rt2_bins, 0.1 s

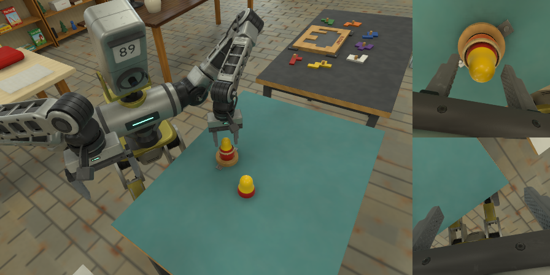R 377 -143 257, 0 0 -100, 0 -100 0, 110. L 262 233 89, 0 0 -100, -40 -92 0, 58. Base. Camera 830 -73 730, -67 28 -69, 46 88 -10

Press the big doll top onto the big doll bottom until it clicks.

0 128 128 128 128 128 128 0 132 127 139 128 128 128 121 128 128 128
